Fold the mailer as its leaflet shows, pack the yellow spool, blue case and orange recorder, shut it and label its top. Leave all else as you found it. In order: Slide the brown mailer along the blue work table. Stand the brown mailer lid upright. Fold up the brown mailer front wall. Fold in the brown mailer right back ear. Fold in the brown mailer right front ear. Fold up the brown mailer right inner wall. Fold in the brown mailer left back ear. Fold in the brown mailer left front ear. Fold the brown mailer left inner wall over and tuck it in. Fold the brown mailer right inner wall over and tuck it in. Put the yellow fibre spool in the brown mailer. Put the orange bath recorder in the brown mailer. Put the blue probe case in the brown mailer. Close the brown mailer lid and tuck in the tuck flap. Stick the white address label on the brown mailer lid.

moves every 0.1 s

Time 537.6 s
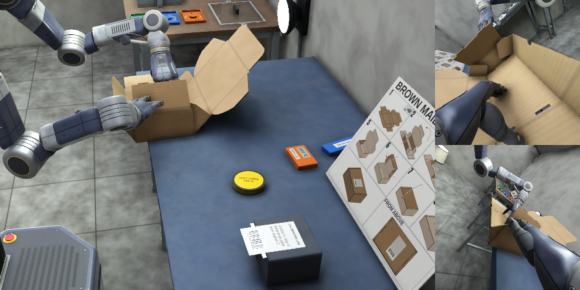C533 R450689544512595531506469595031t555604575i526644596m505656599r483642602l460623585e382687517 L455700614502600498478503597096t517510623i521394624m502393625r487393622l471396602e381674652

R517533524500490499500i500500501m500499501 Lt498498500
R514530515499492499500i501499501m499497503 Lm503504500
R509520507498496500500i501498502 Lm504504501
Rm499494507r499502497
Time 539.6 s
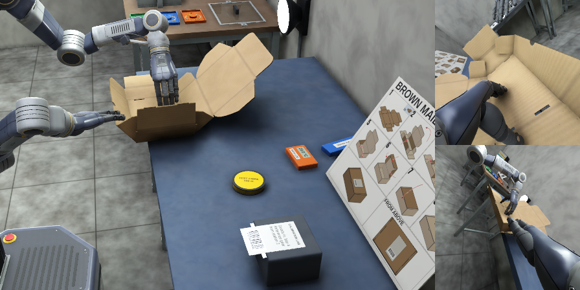C533 R424684522525595517539474589029t555604575i527643597m504653602r483642601l460623585e357691519 L455700614501600497478503597096t515511623i521394624m504394626r487393622l471396602e381674652

R496495552497499504500
R504493553498504504500
R514491550500511505500
R522490548502516505500
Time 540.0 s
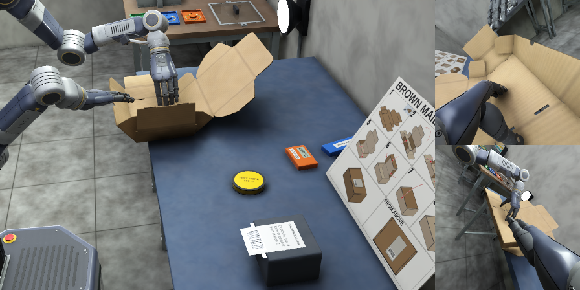C533 R426681546518598511549481585029t555604575i527643597m504654602r483642601l460623585e355691518 L455700614501600497478503598096t515510622i521394624m504393625r487393622l471396602e381674652

R525489547502518504500e527500495
R526488546502519504500e536499498
R527489545502519504500e542496504 Lt498497501
R526489546502519505500e545492511
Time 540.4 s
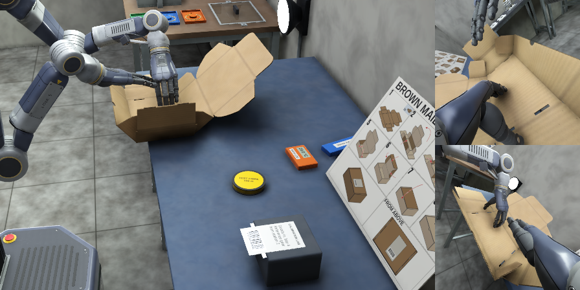C533 R437676566514599509572484568029t555604575i527643597m504654602r483642601l460623585e370691518 L455700614501600497478503598096t515511622i521394624m504394625r487393622l471396602e381675652

R526489545501519505500
R520491534501514503500 Lm500503501
R509496516
hold
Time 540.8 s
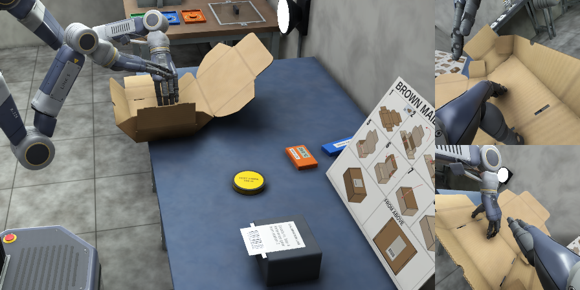C533 R443674577511599508582486555029t555604575i527643597m504654602r483642601l460623585e384687524 L455700614501600498478503598096t515510623i521394624m504394625r487393622l471396602e381674651

hold
hold
R500500500500501500500r500501498
Rt506497502i499497503m500499501
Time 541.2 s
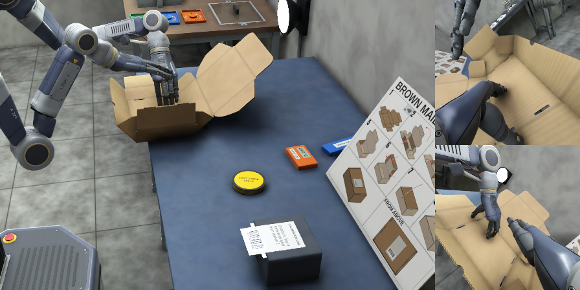C533 R443673577511599508583486555029t556604575i527643597m504653602r483641602l460623585e383687523 L455700614501600497478503598096t515510623i521394624m504394625r487393622l471396602e381674651

R500500500t521476515i498489512m500492508r500502497l500500501
Rt519447533i496480518m500476517r502491507l502498504
Rt492421545i495472521m500467518r503481514l506491510
Rt447410535i496473516m500467513r503474515l510484515
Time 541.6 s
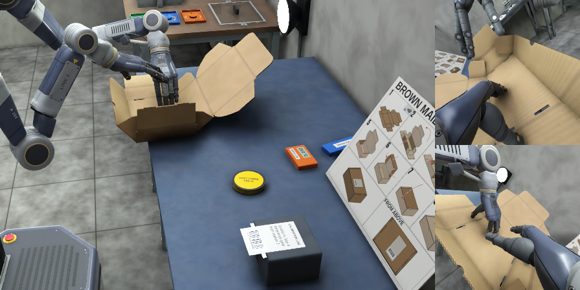C533 R443673577511599508583486555066t568539616i522617619m504624621r486625616l465617592e383687523 L455700614501600497478503598096t515510623i521394624m504394625r487393622l471396602e381674652

Rt447436517m500477506r502482508l508488511
Rt461466502m500487503
Rt485486497m500495501r501496500l502495503
Rt492494498r501495501
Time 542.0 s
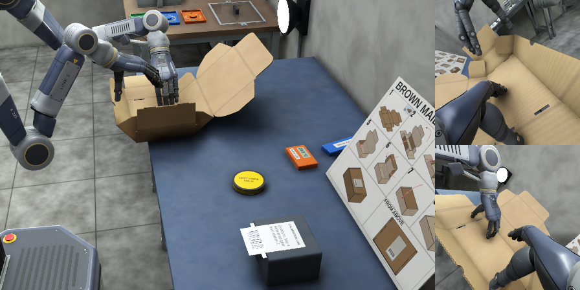C533 R443673577511599508583486555096t518489624i521606624m504607625r487610621l471605601e383687523 L455700614501600498478503598096t515510623i521394624m504394625r487393622l471396602e381674652

Rl502497502
Rr500498500l501498502
hold
Rl500501500
hold
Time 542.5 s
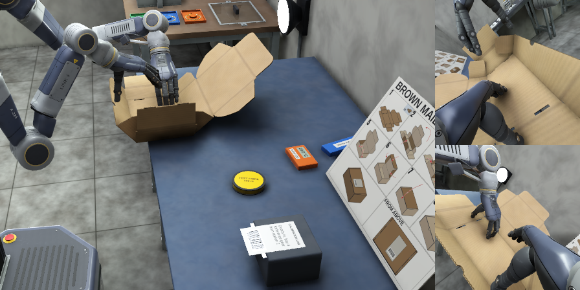C533 R443673577511599508583486555096t515488623i521606624m504607625r488607621l472604603e383687523 L455700614501600498478503598096t515510623i521394624m504394625r487393622l471396602e381674652

hold
L497493509500499501500
R498501502500501500500 L494480519499498501500
R488504511500506499500 L491478531498494499500t500501500m500501500
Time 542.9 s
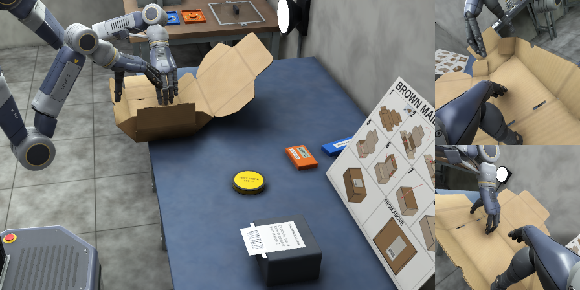C533 R443674578512599508584486553096t515488623i521606624m504607625r488607621l472603603e383687524 L454695619501600497476503597096t514508623i521394624m504396626r487393622l471396602e381674653

R477510520501512498500 L487486539497491499500t501504500m500498499e482502513
R474520522501513497500 L485493544496489499500
R478529519501511498500 L485496545497488498500t501502500
R488538511501507499500 L486497545497488498500m500499500
